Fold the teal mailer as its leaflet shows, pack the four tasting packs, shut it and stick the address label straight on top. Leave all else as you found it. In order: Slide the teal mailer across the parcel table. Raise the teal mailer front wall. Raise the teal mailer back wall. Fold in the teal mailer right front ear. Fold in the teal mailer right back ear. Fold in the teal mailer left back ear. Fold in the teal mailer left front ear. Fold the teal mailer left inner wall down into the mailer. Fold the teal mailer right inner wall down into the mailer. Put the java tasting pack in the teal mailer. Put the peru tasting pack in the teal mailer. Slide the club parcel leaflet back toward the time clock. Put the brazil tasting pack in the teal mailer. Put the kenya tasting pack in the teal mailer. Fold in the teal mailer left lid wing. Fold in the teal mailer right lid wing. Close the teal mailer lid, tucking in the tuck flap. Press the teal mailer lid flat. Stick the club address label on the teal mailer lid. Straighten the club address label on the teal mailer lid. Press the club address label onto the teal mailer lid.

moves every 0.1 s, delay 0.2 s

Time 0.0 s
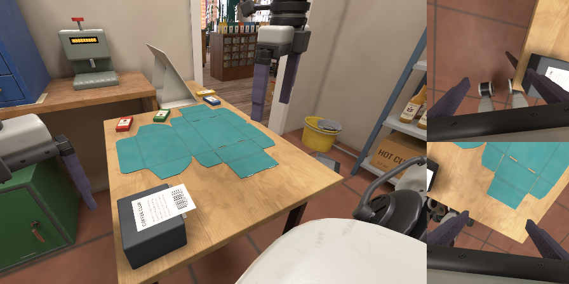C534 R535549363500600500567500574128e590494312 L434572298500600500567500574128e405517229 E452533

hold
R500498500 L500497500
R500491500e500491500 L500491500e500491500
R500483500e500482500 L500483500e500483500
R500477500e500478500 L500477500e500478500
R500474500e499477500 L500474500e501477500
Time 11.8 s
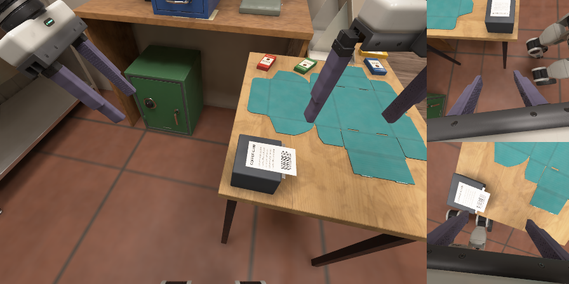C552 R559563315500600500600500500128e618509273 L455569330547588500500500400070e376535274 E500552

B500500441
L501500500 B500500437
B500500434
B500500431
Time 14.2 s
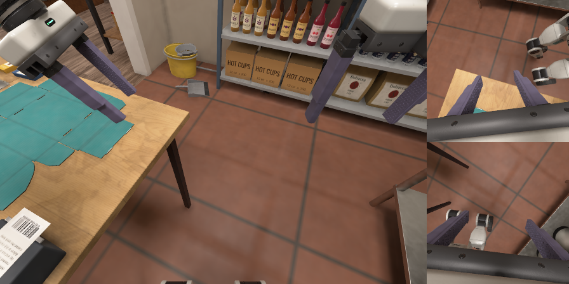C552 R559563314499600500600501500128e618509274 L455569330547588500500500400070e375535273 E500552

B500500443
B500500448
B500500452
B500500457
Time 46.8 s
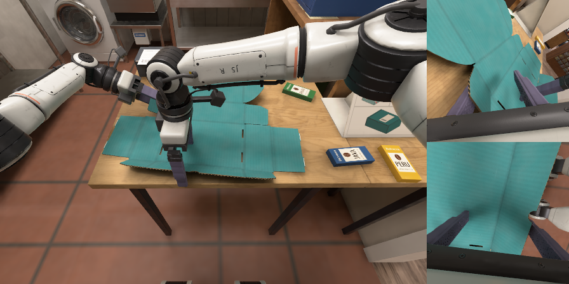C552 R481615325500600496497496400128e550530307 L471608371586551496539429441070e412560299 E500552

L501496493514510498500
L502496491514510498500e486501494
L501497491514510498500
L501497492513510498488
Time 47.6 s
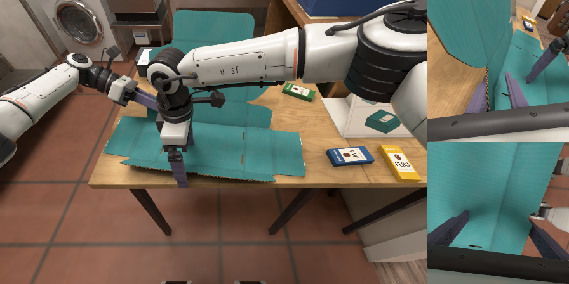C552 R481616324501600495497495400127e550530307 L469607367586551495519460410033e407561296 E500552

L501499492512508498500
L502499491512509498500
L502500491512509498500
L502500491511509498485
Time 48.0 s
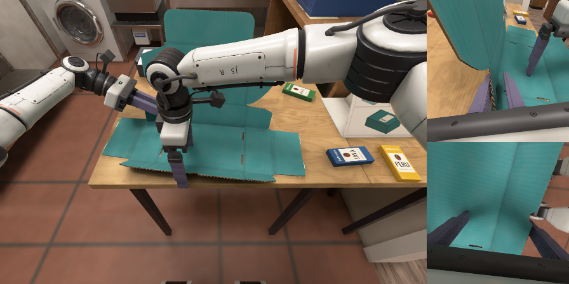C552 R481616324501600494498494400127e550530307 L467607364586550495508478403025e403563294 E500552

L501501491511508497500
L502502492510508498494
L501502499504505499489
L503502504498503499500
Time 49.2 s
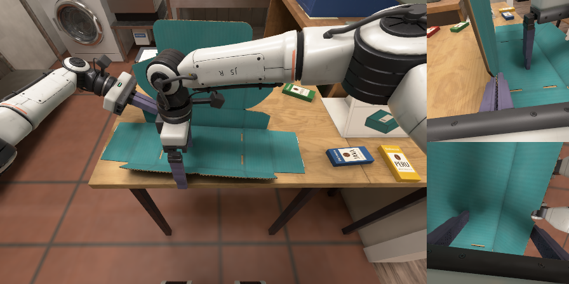C552 R480616324500600493499493400127e550531307 L467608364587549492493497400002e406564295 E500552

R500498499 L502505501
R500492499 L501502500
R497492498 L497502496500498500500
R494495496 L490502492e480501488
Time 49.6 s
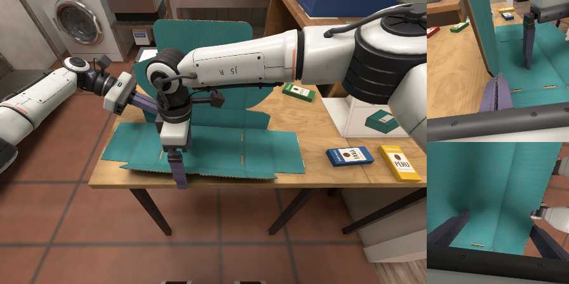C552 R480615323500600492499492400127e550531307 L468607364587549492493497400002e406563295 E500552

R491498494 L487502490500498500500
R492499494 L487502490500498500500
R493499494 L487502490500498500500
R492499494501500500500 L487502490500498500500
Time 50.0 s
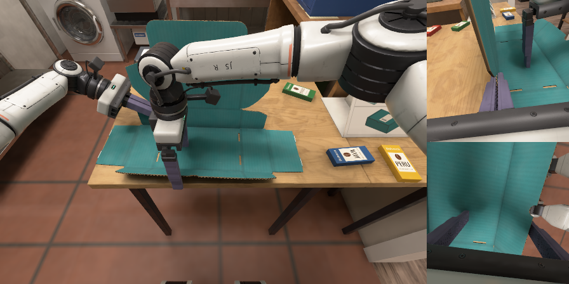C552 R478613321500600491499491400127e548530306 L464607361587549495496496400002e399564291 E500552

R492499495 L487502490500498500500
R493500495 L488502491500498500500
R496500497 L492502494
hold
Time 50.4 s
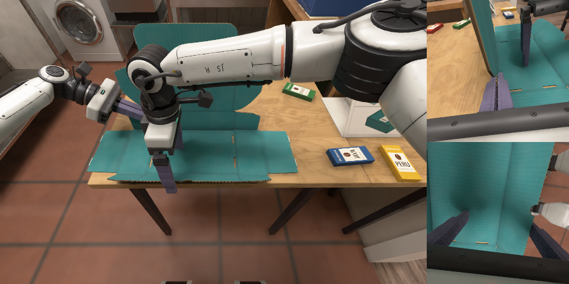C552 R475613319500600492499492400128e546529306 L459607357587549498500496400002e392565284 E500552

hold
hold
B503500500
B514500500
B528500500
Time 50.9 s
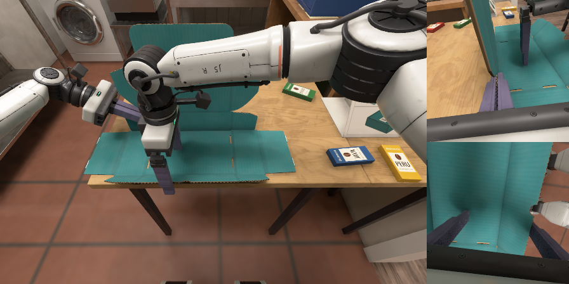C552 R474613318500600492499492400128e545529306 L457607356587549499501496400002e389565282 E500552

R500502503 B541500500
B551500500
B557500501
B559500501
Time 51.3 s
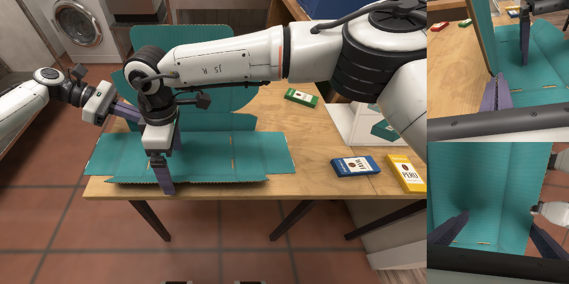C552 R474612318500600492499492400128e545529306 L457607356587549499501496400002e389565283 E500552

B556500501
B549500500
B540500500
B527500500
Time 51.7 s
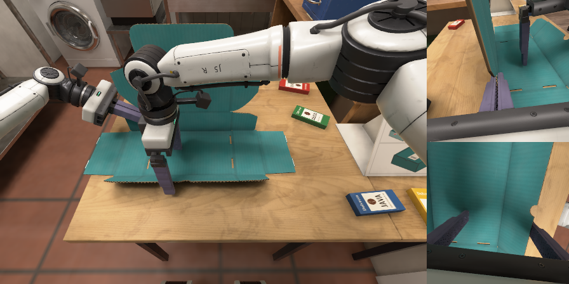C552 R474613318500600491499491400128e545529305 L457607355587549498500496400002e389565282 E500552

B513500500
hold
hold
hold
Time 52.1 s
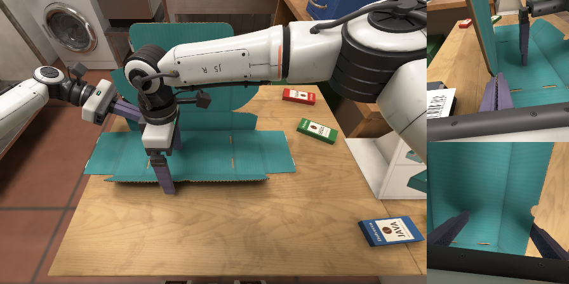C553 R474613318500600491499491400128e545529305 L457607355587549498500496400002e389565282 E500552

hold
hold
R503500495500500500460 L500500500
R506498489501500500460
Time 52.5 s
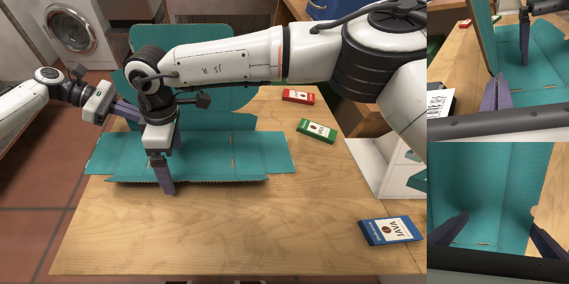C552 R474613318500600492499492400128e545529306 L457607356587549499500496400002e389565283 E500552

R507494488503500500460
R509491490504500500460
R517490496504500500460
R526491502504500500460
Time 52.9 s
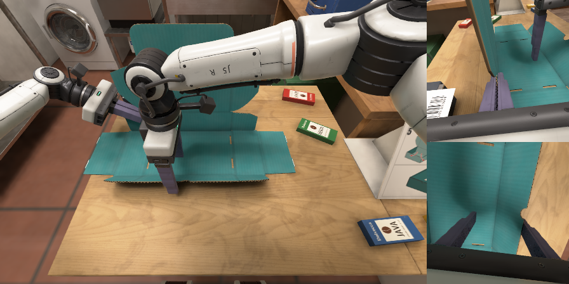C552 R476611314500600495499495400085e548527306 L457607356587549498500496400002e390565283 E500552

R532492508502500500473
R532492513
R525490520500500499500
R517491524
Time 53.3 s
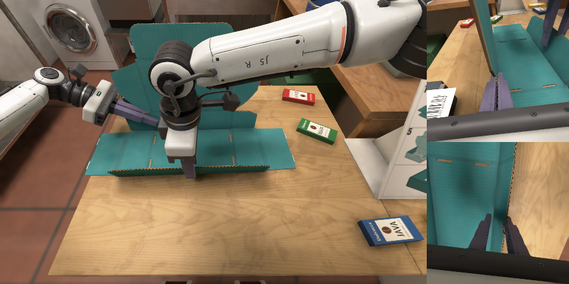C552 R487607315499600500499500400030e558522306 L457607356587549500502496400002e389565282 E500552

R509496525
R503502523
R501507521
R500509519
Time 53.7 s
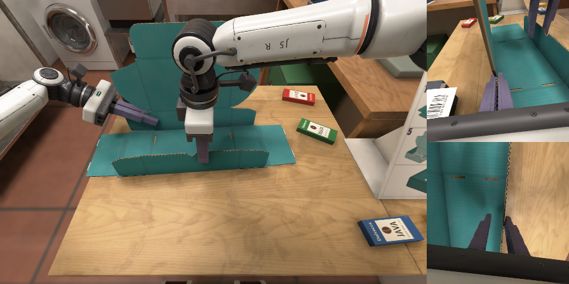C552 R493604325500600499499499400030e565521306 L457607356587549501503497400003e389565282 E500552

R501511517
R501513514
R501513511
R501512508
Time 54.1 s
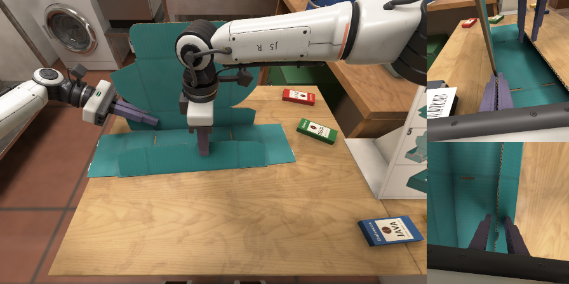C552 R493608332500600499499499400030e562525306 L457607356587549501503497400003e389565282 E500552

R501512506
hold
hold
hold
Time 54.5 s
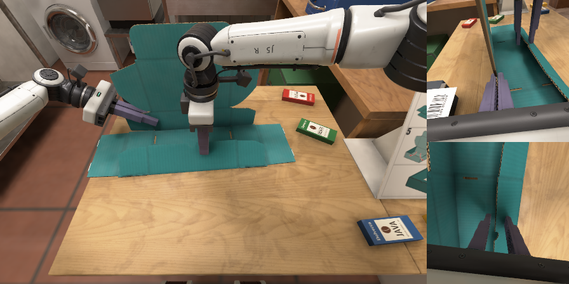C552 R493609334499600498500498400031e561527307 L457607357587549501503497400003e389565282 E500552

R501510505
hold
hold
hold
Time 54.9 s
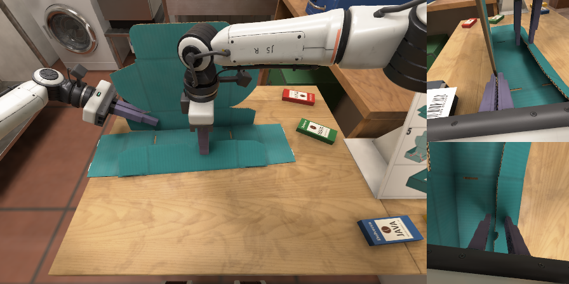C552 R493609334499600498500498400031e562527307 L457607357587549501503497400003e389565282 E500552

hold
R501512505
R501514506
R501514506
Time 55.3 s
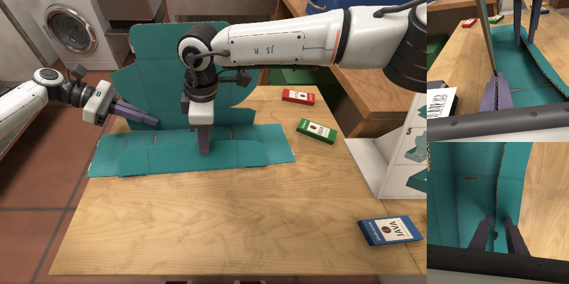C552 R493609334499600498500498400031e561527307 L457607357587549501503497400003e389565282 E500552

R501514505
hold
R501511503
R501499496
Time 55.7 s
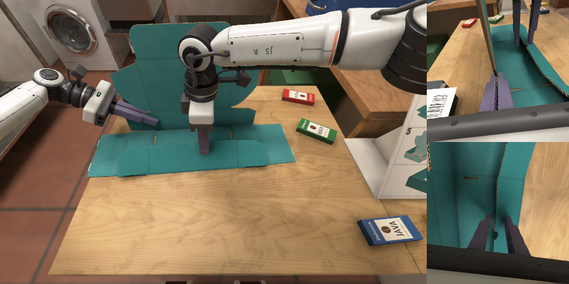C552 R493610334499600497500497400031e561527307 L457607357587549502503497400003e389565282 E500552

R501486487
R501478477
R501475472
R504475472e511478494
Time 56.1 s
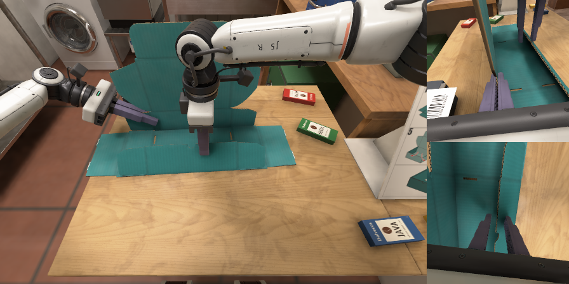C552 R493606330500600499499499400030e563525306 L457607356587549500502496400003e389565282 E500552

R507476475e511479494
R505485484
hold
hold
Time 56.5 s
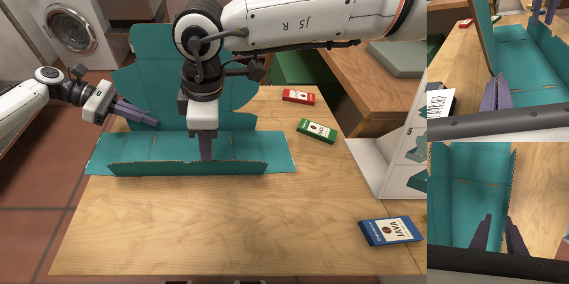C552 R496595319500600500499500400030e568516304 L457607356587549498500496400002e390565283 E500552

hold
hold
R500500500
R509499497501500502500
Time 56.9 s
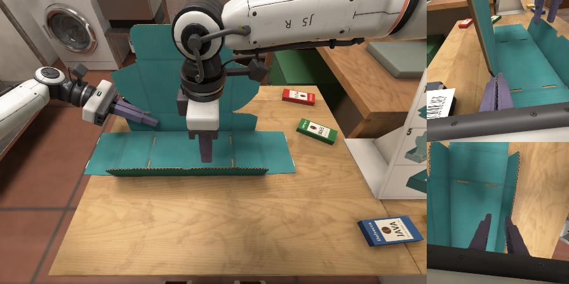C552 R496595318500600500499500400030e568515304 L457607356587549498500496400002e390565283 E500552

R526498491503500505500
R538498486505500507500
R541498485506500508500
R539499483505500506500
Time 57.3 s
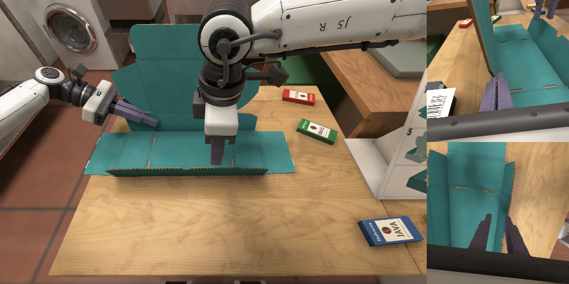C552 R503595316495600503499503400030e576515302 L457607356587549498500496400002e390565283 E500552

R537501479504499504500
R533508477503499502500
R528517479502500501500e527507481
R519527485501500500500
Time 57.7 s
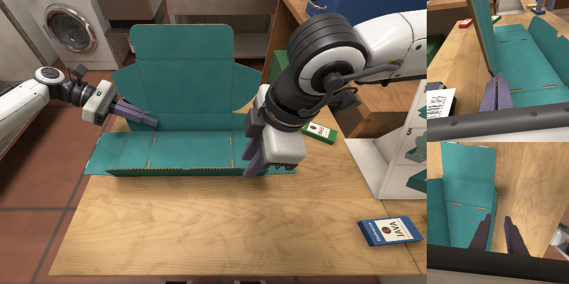C552 R520595307486598511499511401030e601516292 L457607356587549498500496400002e390565283 E500552

R510537494
R504534504500500499540
R501518515500500499540
R498504521499500500540
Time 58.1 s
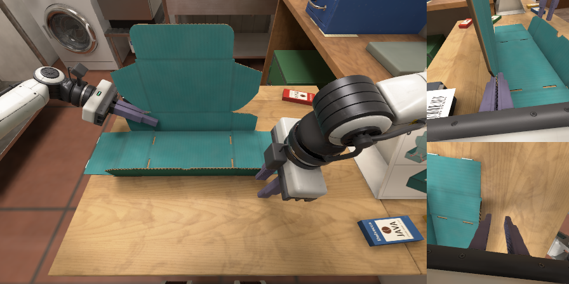C552 R527608302486598513499513401030e609521287 L457607356587549498500496400002e390565283 E500552

R494500520497500500540
R489499518495500500532
R484499516495500500500
R481499512495500500500
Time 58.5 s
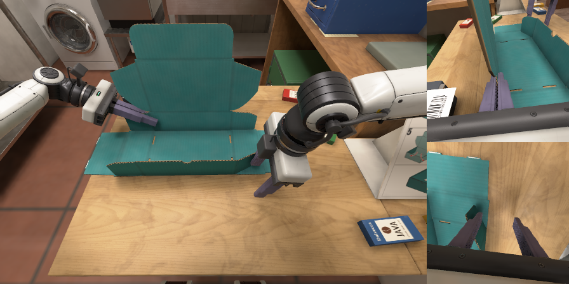C552 R525610311486599510499510400070e607524290 L457607356587549499501496400002e389565283 E500552

R479498509495500500500e477499514
R478498508495500500481e477498513
R477498507
R477499504499500501460
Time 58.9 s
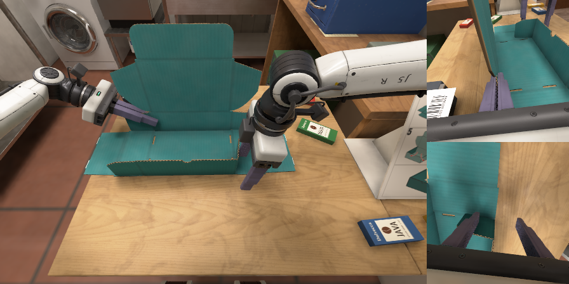C552 R517609316487599502499501400083e598524296 L457607356587549499501496400002e389565282 E500552

R477500503500500501460
R481500503500500500460
R490500503500500500460
R497500502500500501490
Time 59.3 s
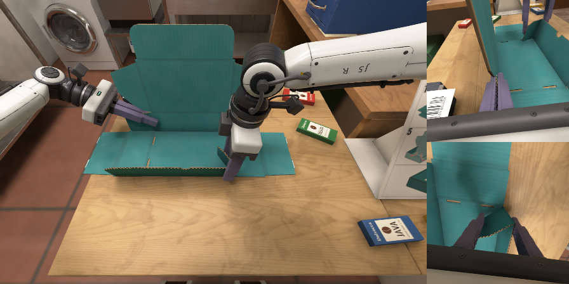C552 R507609317486599499499499400049e589524301 L457607356587549498500496400002e390565283 E500552

R499500497500500501490
R499500495501500500490
R500500495501500500481
hold
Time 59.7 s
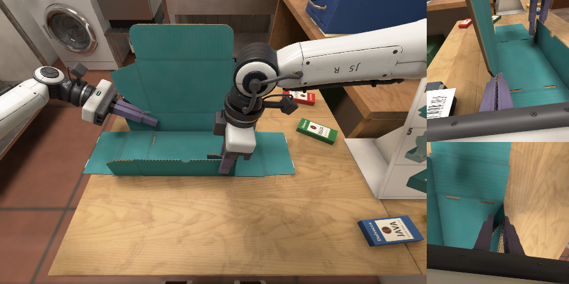C552 R505609317486599499499499400020e586525302 L457607355587549498500496400002e390565283 E500552

hold
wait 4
R500501501499500500540
R500501503499500500540
R500501505500500500540
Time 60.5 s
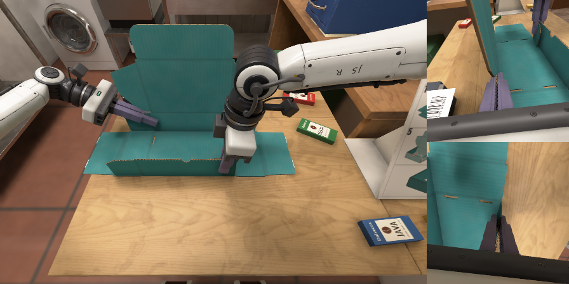C552 R506609316486599500499500400008e586524302 L457607356587549498500496400002e390565283 E500552

R500501506501500500540
R499501507501500500540
R499501507500500500540
R500500504500500500540
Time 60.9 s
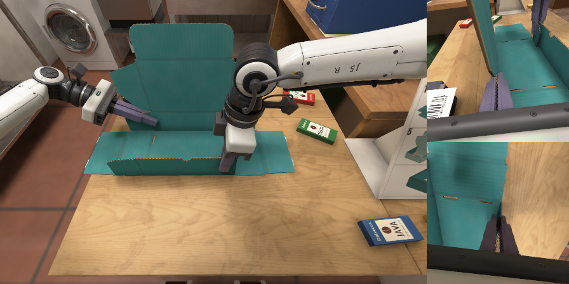C552 R506609318486599499499499400011e586525302 L457607356587549499501496400002e389565283 E500552

R500499502501500500540
R500491501500500500540
R501477500500500500540
R502466500500500500539
